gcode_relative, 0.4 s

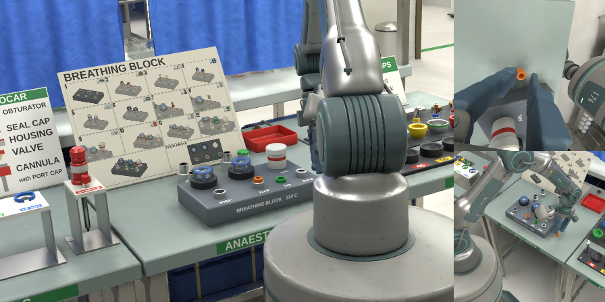R 487 -165 45, -29 7 -96, -93 23 29, 24. Base. Camera -941 559 673, 89 -31 -34, -35 -93 -6

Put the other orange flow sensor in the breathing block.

G91 G1 X1.2 Y0.3 Z-18.2
